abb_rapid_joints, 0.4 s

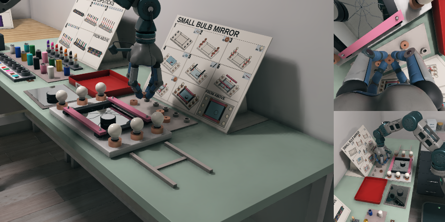R joints -34 54 44 81 0 55 -36, 631 -70 66, -1 0 -100, 96 26 -1, 20, tips 0 -19 157, 19 0 157, 0 20 157, -20 0 157. Torso joints 589. Camera -68 -1047 501, 58 72 -38, 79 -62 4
MoveAbsJ [-33.6,53.9,44.2,80.9,0.4,55.4,-36.0], vmax, fine, tool0;
g_MoveTo 20.2;
Set_thumb [0.0,-19.1,157.1];
Set_index [19.4,0.0,157.3];
Set_middle [0.0,20.0,157.3];
Set_ring [-19.7,0.0,157.0];
Set_torso [588.6];

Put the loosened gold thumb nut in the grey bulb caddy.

MoveAbsJ [-33.4,53.9,48.9,82.1,-0.1,48.8,-35.7], vmax, fine, tool0;
g_MoveTo 5.2;
Set_thumb [0.0,-11.2,153.6];
Set_index [7.3,0.0,151.2];
Set_middle [0.0,7.1,151.3];
Set_ring [-7.9,0.0,151.1];
